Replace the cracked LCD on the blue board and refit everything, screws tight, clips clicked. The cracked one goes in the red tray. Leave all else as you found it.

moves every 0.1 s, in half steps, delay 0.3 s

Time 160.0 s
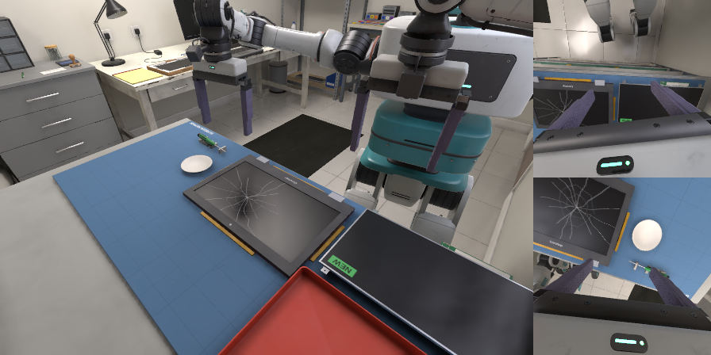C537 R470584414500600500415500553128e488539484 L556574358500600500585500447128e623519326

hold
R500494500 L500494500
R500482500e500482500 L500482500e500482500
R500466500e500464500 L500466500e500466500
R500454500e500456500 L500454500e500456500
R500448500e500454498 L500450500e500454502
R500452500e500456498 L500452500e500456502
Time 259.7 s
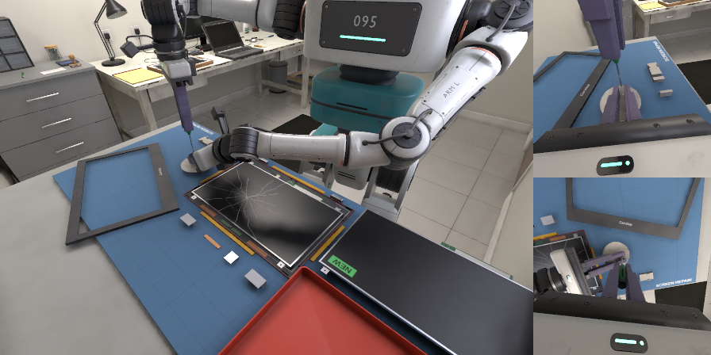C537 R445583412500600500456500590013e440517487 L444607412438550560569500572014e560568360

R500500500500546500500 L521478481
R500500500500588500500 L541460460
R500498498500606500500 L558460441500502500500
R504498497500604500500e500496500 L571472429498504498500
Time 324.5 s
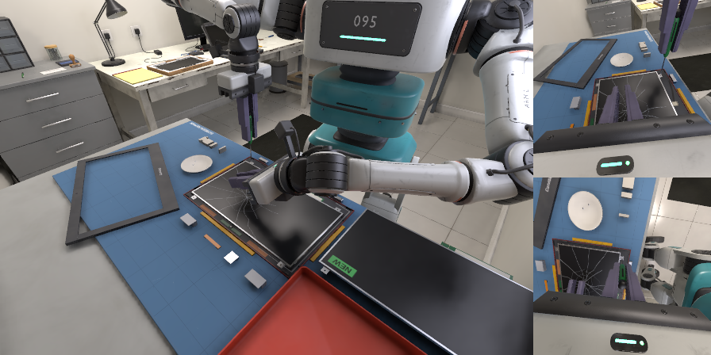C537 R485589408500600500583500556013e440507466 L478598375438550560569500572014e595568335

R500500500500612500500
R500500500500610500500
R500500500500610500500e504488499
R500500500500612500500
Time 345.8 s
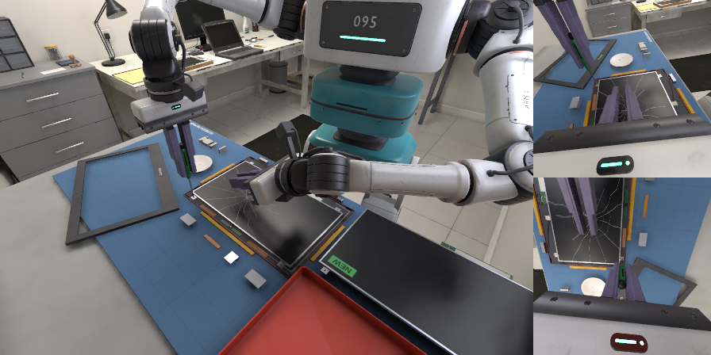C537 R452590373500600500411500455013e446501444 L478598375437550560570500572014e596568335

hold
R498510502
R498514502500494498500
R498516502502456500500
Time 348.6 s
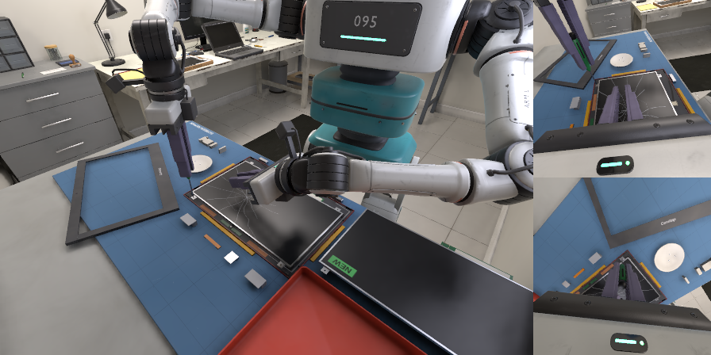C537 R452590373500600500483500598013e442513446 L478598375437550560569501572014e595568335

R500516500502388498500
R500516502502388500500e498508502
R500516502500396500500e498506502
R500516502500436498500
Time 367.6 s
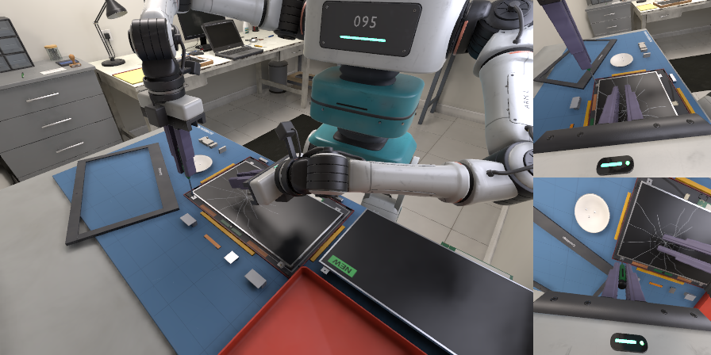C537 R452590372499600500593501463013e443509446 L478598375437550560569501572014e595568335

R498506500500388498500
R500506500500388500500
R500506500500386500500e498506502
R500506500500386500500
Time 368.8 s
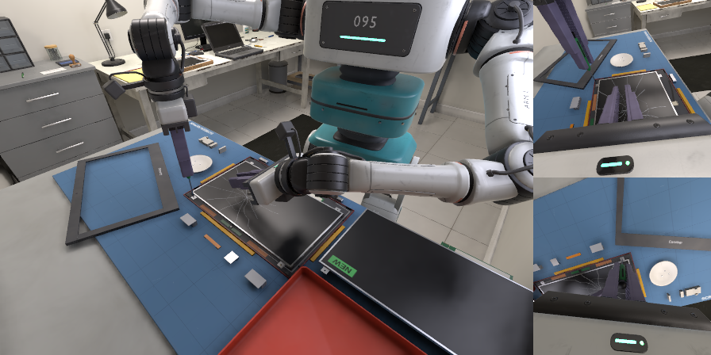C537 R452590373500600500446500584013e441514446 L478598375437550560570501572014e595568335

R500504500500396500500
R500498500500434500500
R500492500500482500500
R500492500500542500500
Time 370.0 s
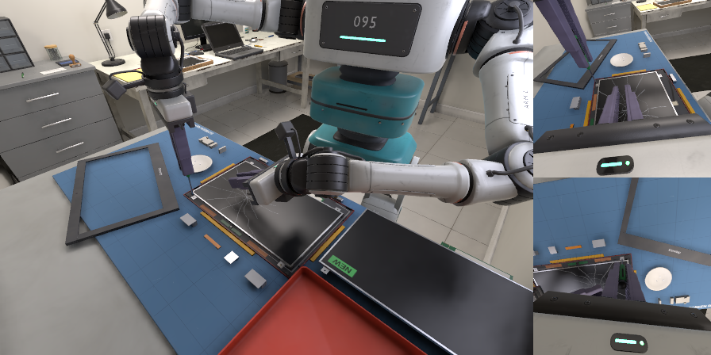C537 R452589373500600500469500595013e442513446 L478598375437550560570500572014e595568335

R500500500498610500500e502488502
R500500500500610500500
R500500500500610500500
R500500500500610500500
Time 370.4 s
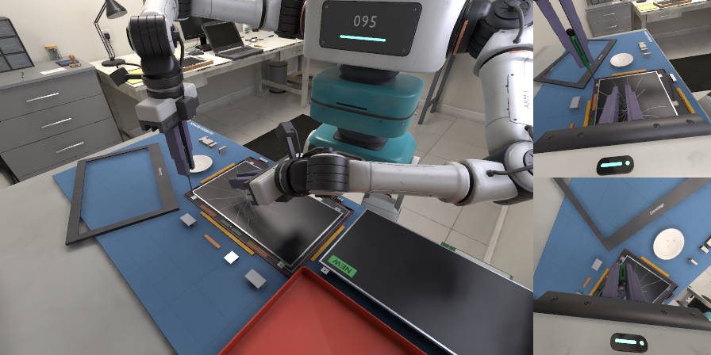C537 R452589373500600500550500587013e442512447 L478599375437550560569500572014e595568335

R500498500500612500500e504488497
R500500500500612500500
R500500500500610500500
R500500500500610500500
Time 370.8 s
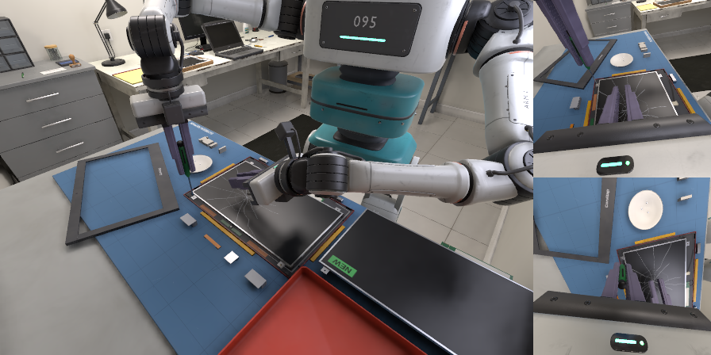C537 R452589373500600500598500521013e443510446 L478598375437550560570500572014e595568335

R500500500500610500500e504486499
R500500500500610500500
R500500500500610500500
R500500500500612500500
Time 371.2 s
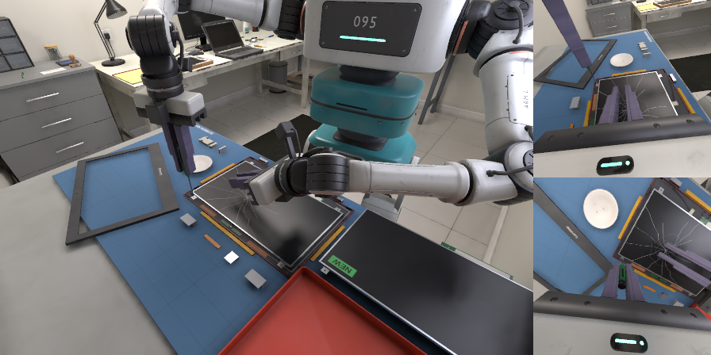C537 R452589373500600500582500442013e443508446 L478598375437550560570500572014e595568335

R500500500500612502500e506484497
R502500500500610502500
R502500500500610500500
R500500500500610498500e508484497
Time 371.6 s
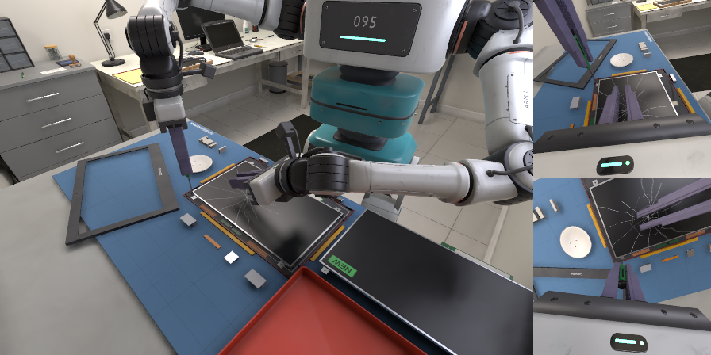C537 R451589373500600500512500401013e444505446 L478598375437550560569500572014e595568335

R498500500500610500500
R500498500500612500500
R500498500500604500500
R500500500500564500500
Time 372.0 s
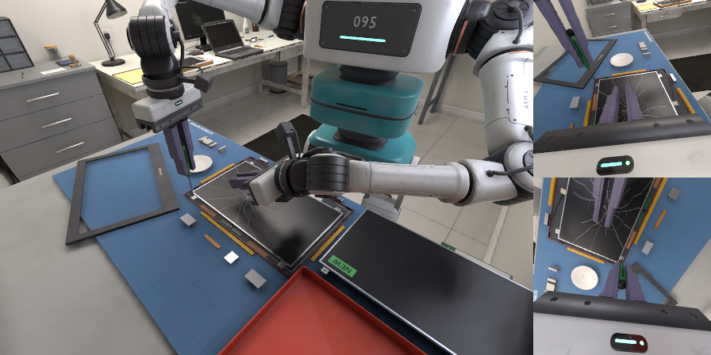C537 R452589373500600500435500424013e445502445 L478599375437550560570500572014e595568335

R500500500500522500500
R500500500
hold
hold
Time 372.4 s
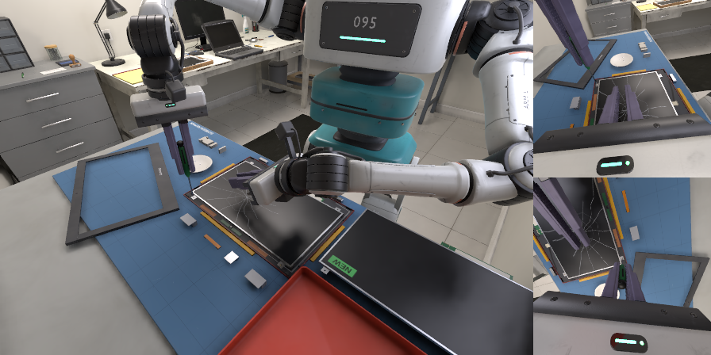C537 R452589373500600500406500465013e446500444 L478598375437550560570500572014e595568335

R500506500
R500512500500492500500
R500510502500454500500
R500506500500412500500
R500506500500392500500
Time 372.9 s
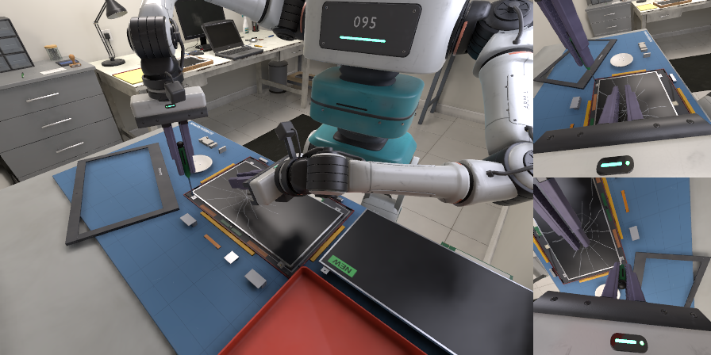C537 R452590373500600500407500463013e446501444 L478598375437550560569500572014e595568335

R500506500500388500500e494512501
R500506500500388500500
R500506500500388500500
R500506500500388500500
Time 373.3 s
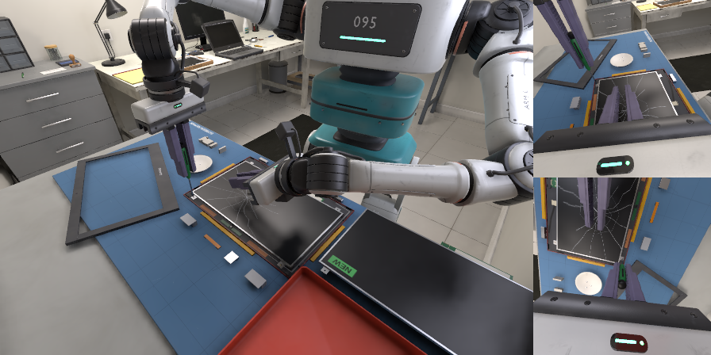C537 R452590373500600500456500410013e445503445 L478598375437550560569500572014e595568335

R500506502500388500500
R500506502500388500500e496512503
R498506500502388500500
R498506500502388500500
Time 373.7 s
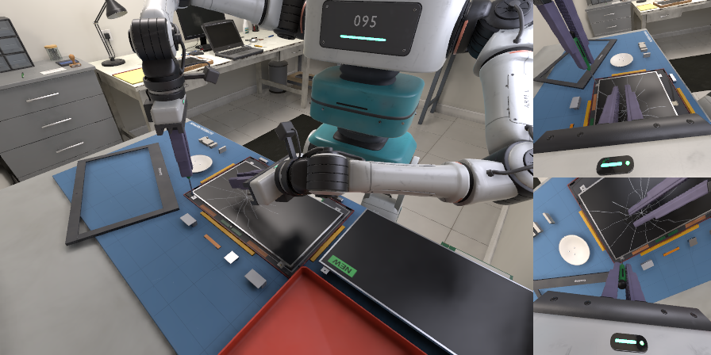C537 R452590373499600500537500407013e443507446 L478598375437550560569500572014e595568335

R498506502500388500500
R500506502500388500500e496508503
R500506500500388500500
R500506500502388500500
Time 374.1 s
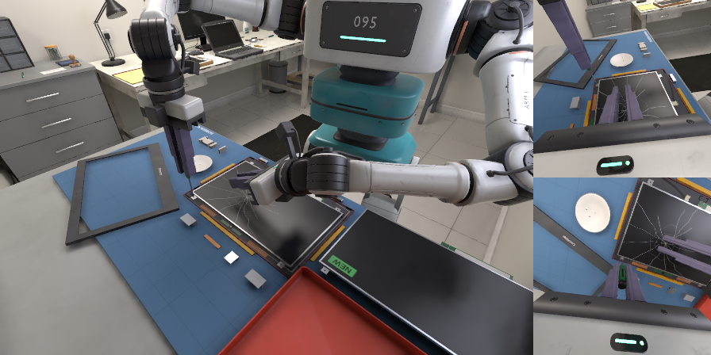C537 R452590373500600500594500465013e443509446 L478598375437550560569500572014e595568335

R498506500502388500500
R498506500500388500500
R498506502500388500500e498506502
R500506500500386500500
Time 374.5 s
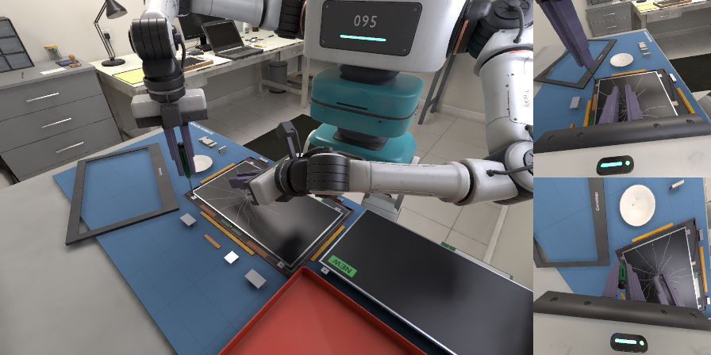C537 R452590372500600500589500546013e442511446 L478598375437550560569500572014e595568335

R500506500500386500500
R498506500502388500500
R498506502500388500500
R500506502500388500500e498506502
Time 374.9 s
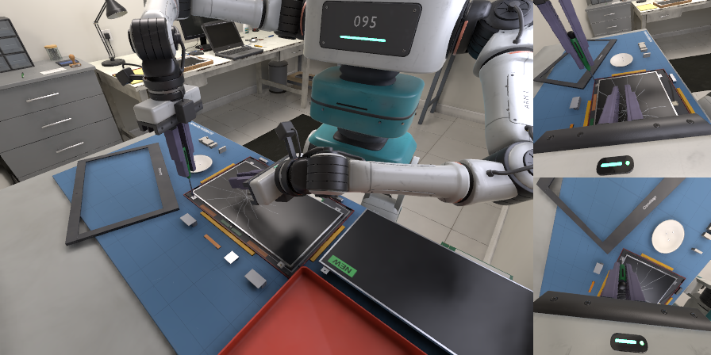C537 R452590372500600500525500597013e442513446 L478598375437550560570500572014e595568335

R500506502500388500500
R500506500502388502500
R498506500502388500500
R498506500500388500500e500504498
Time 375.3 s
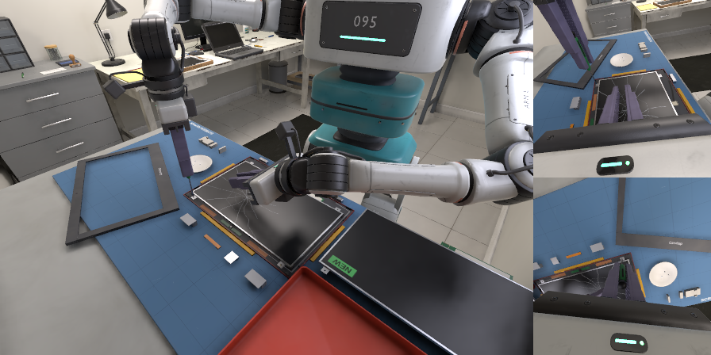C537 R452590373500600499445500584013e441514447 L478598375437550560570501572014e595568335

R498504502500396500500
R500494502500434500500
R500480500500476500500
R500464500
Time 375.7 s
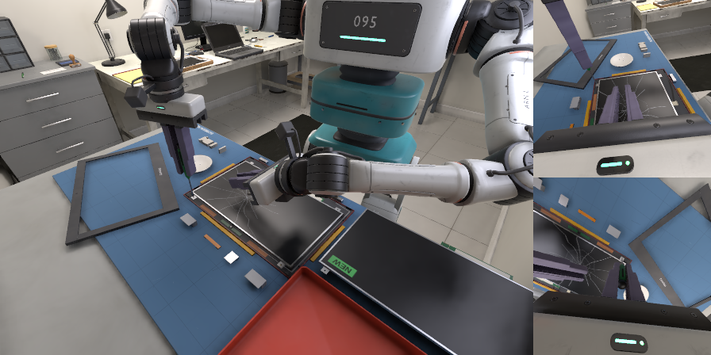C537 R452590373500600500402500518013e441516447 L478598375437550560569500572014e595568335

R500460500
R500474500
hold
hold
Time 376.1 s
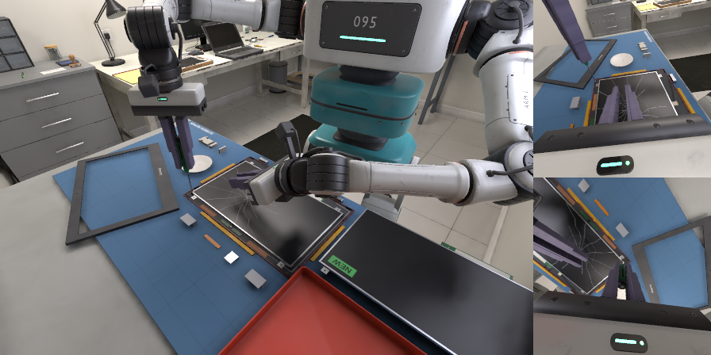C537 R452584373500600500400500507013e441513447 L478598375437550560570500572014e595568335

R498494529500516500500 L477504524500500500503
R494490559500532500500 L450508548
R488494585500538500500 L433510566500500498500
R488500599502538500500 L427512571
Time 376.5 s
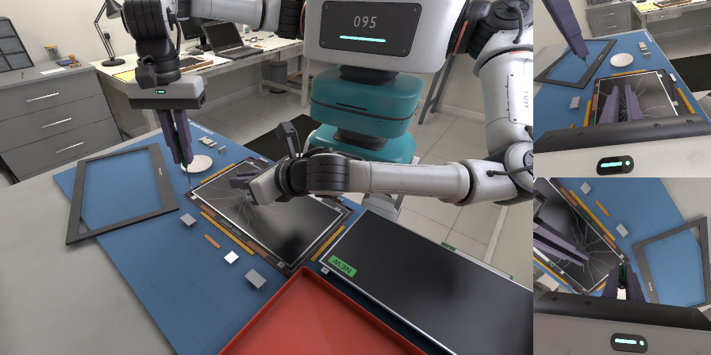C537 R452582375500600500401500512013e441513450 L476599376437549560569500572014e594568336

R489502603502538500500e496504598 L425514571500498500500
R489506594502538500500 L427512569
R495522561502538498500 L440508557
R498534525502536498500 L457508541
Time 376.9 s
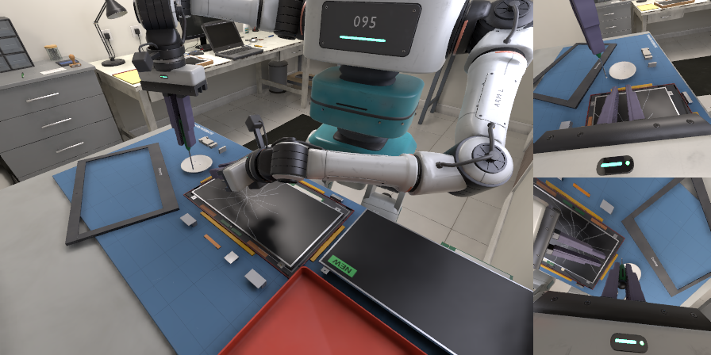C537 R449582395499600500408499540013e439514470 L461602391438550561570499572017e578568344

R499526504502522500500 L478506517
L493500505
hold
hold
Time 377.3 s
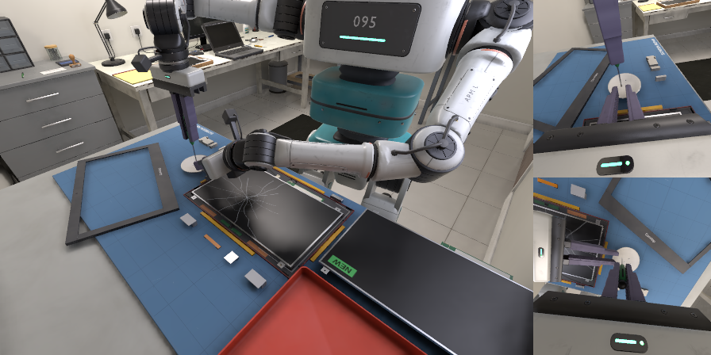C537 R448587403500600501421500561013e439517478 L451603401438550560569500572017e568568351

R500500500
hold
hold
hold
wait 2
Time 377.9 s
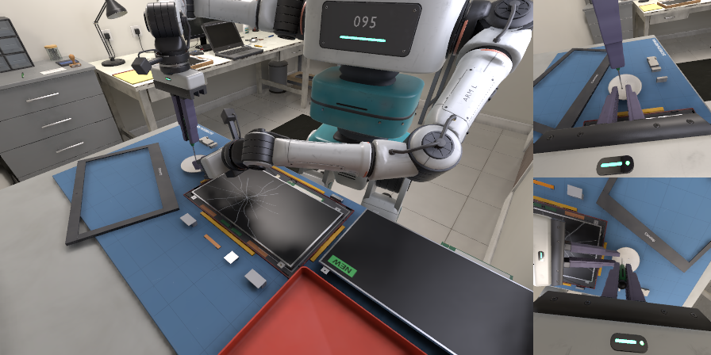C537 R448587403500600500421500561013e439517478 L451603401437550560569500572017e568568351

R500506500 L491510509
R502512500 L481518519
R502514500 L481516519
R502512500 L486512512
L493508507
R500502500
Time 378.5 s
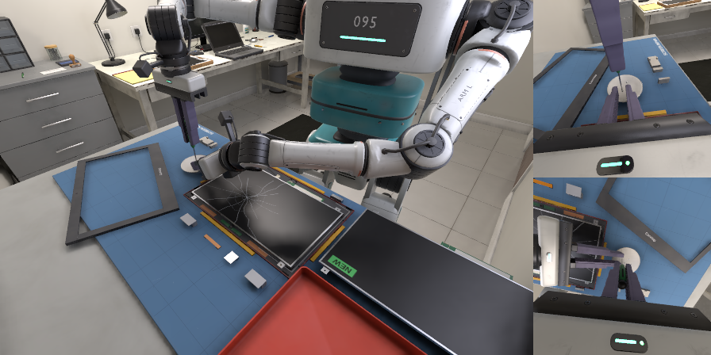C537 R448589403500600500421500561013e439517477 L448606404438550560569500572017e565568355

hold
L500500500500500500483
hold
hold
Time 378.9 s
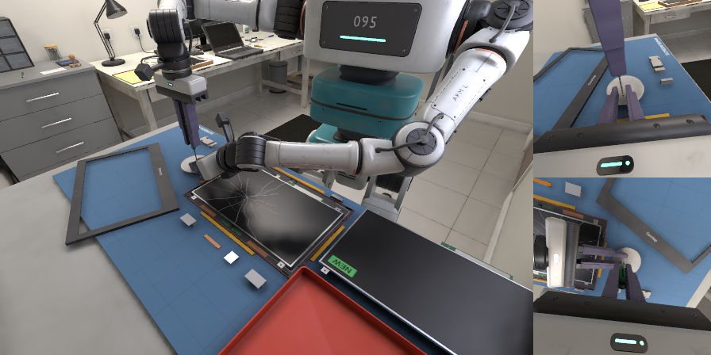C537 R449590403500600500421500561013e439518477 L447607404437550560569500572017e564568356

hold
hold
hold
R500498500
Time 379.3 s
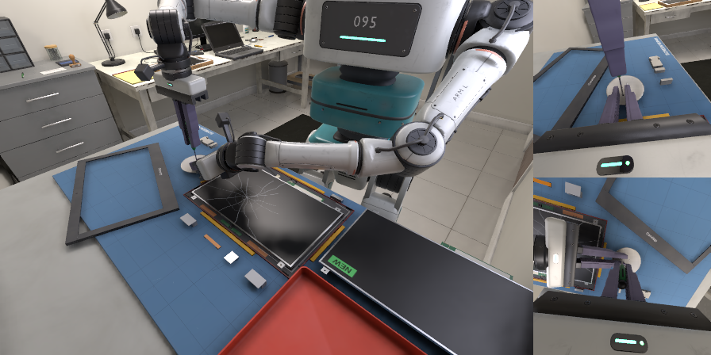C537 R448590403500600500421500561013e439518477 L447607404437550560569500572003e564568356

R500490500
R500482500
R500470500
R500464500
R500476500
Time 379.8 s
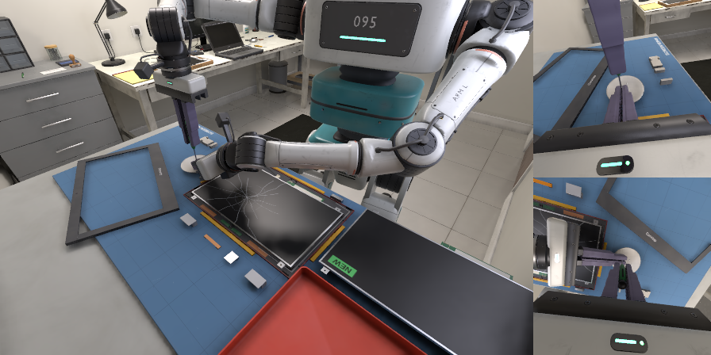C537 R448588403500600500421500561013e439517477 L447607404437550560569500572003e564568356

hold
hold
R500500500 L500500500500500500511
hold
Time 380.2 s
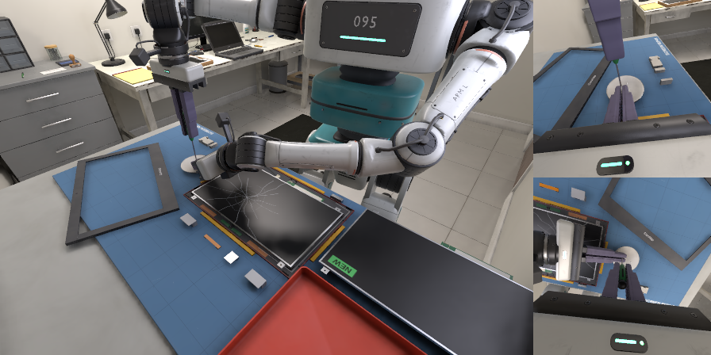C537 R448583403500600500421500561013e439516478 L447607404437550560569500572003e564568356

hold
hold
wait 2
L504496497
L519478481
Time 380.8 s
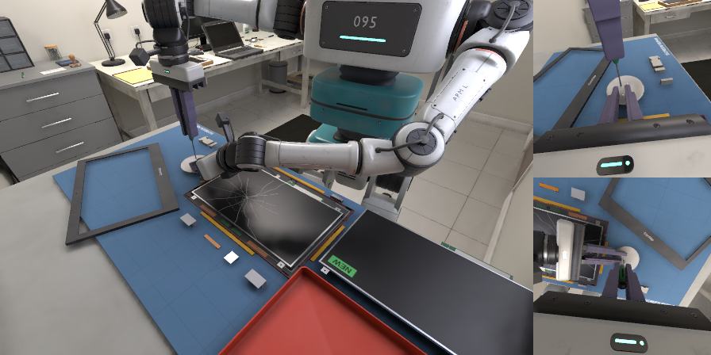C537 R448583403500600500421500561013e439516477 L447607404437550560569500572014e564568356

R502494500498502500500 L537458462502502502506
R507470493495502497500 L553448446509502509500
R516446484491504491500 L560444439518504516500
R528446472486506484500 L564444436524506523500
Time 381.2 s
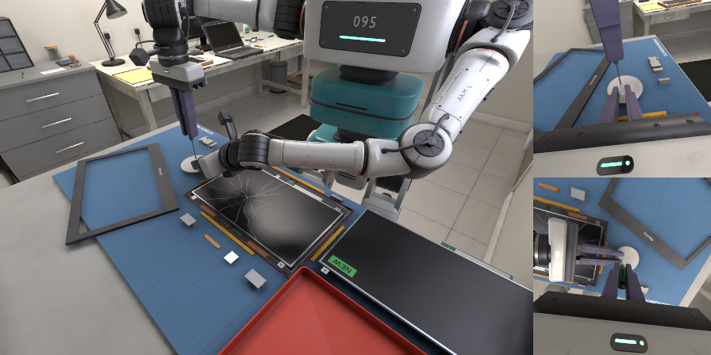C537 R449583403500600500421500561013e439516478 L451602400437549560569500572014e568568351

R539458462478510477500 L562444437526508525500
R544464457474512473500e503502520 L562446437528508526500
R546464457474510473500e503502518 L562444437530508526500
R546464455474510473500e502504516 L563446434528506526500
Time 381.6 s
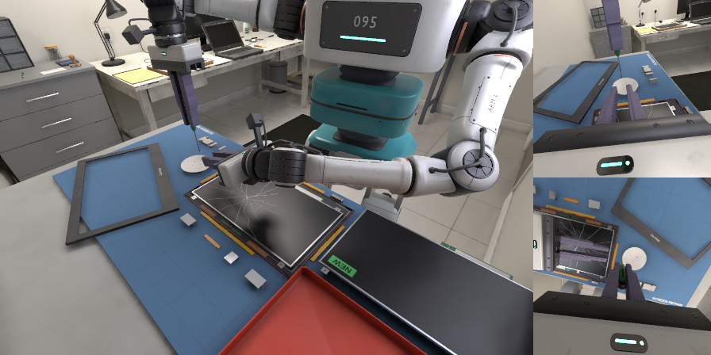C537 R454572397511599489425516564013e439515479 L465590387434530569572499570020e584574344

R544464455474510473500 L562448437526506525500
R544462455474510473500 L551458448523506521500
R544464457476510473500 L537468462518504516500
R544476455478510475500 L519482479
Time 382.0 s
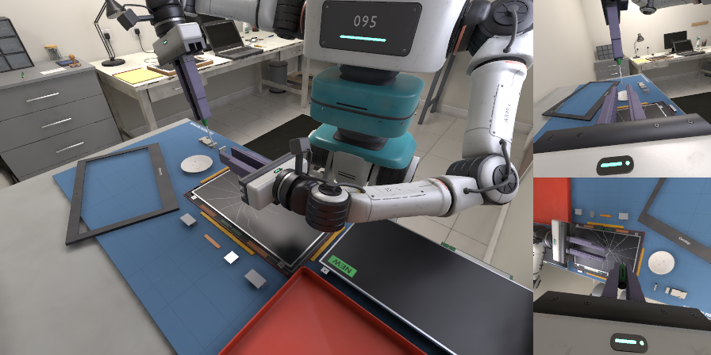C537 R464564388528591468436542564013e440516483 L478578372434502575575500566020e594580345

R542492454481508481500 L505494493502502502500
R538522458488504490500
R533546463
R527552466
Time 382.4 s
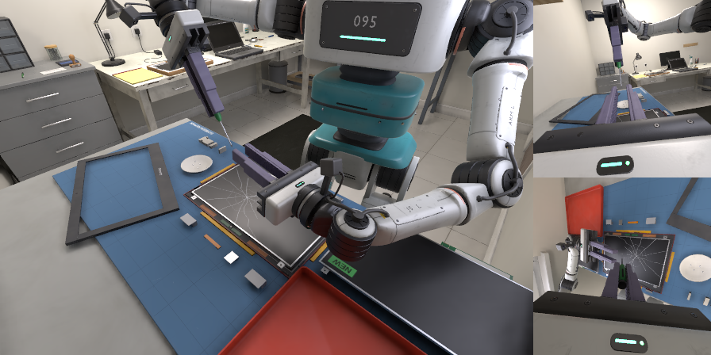C537 R475559377541577451450564559013e440518484 L484573367436492576576500564020e596581345

R522542473e496500470
R514524486e498496486
hold
hold
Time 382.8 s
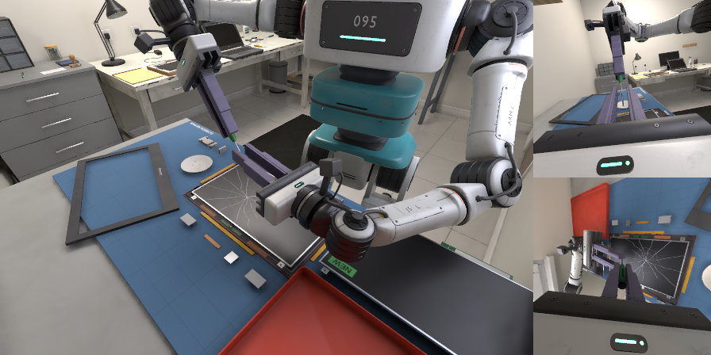C537 R480569370541577451451564559013e438519477 L483574367436492576577500564020e596581345

hold
L500500500500500500480
hold
hold
hold
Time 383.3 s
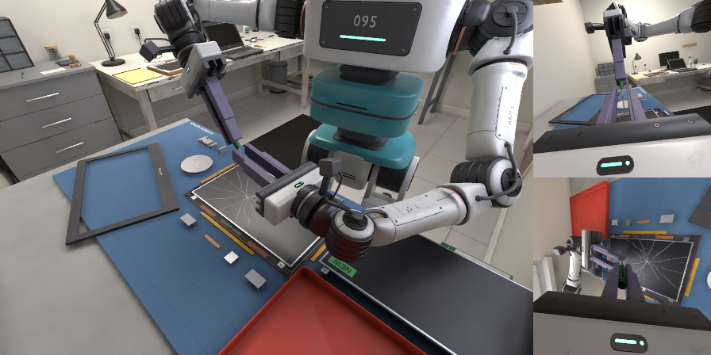C537 R481570370541577451451564559013e438519477 L483573367436492576577500564020e596580345

R500500498
hold
hold
R500500500500500500523
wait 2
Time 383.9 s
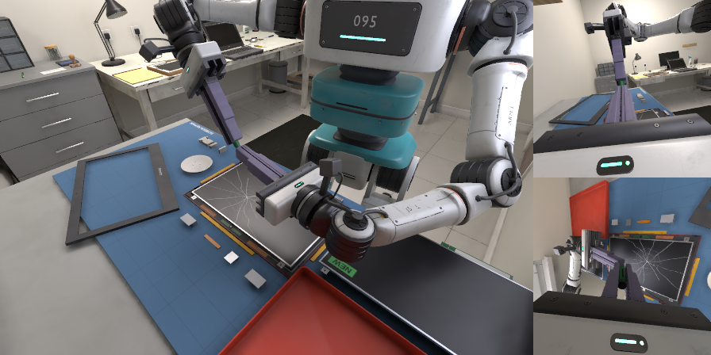C537 R481570370541577451450564559013e438519477 L483573367436492576577500564001e596580345

hold
hold
R500500500
R491486509
R479462523
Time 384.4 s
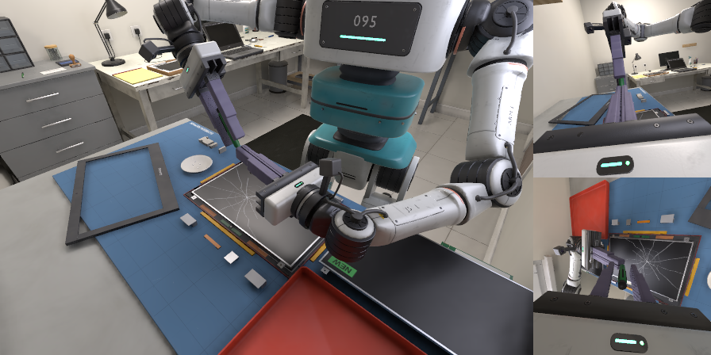C537 R481570370541577451451564559036e438519477 L483573367436492576577500564001e596580345

R467442539
R461428548
R453440553505500503540
R440470557512498510540
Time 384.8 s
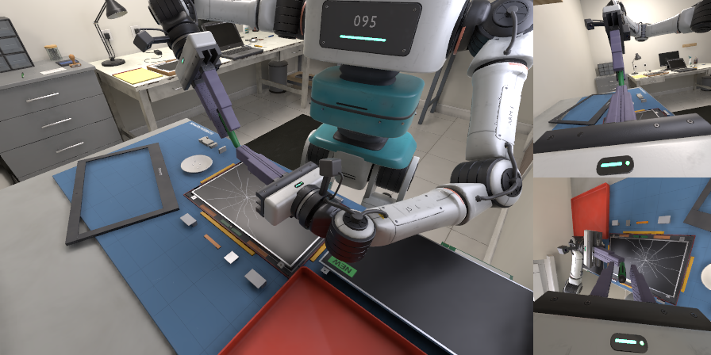C537 R477562375541577451451564559036e439519482 L483573367436492576577500564000e596580345

R432504558518496516540 L492508515495500497500
R427530557523496521540 L480518545488498490500
R425546555528494524540e500494498 L470528571479498483500
R425550555528494524540e499492494 L464534584474498477500
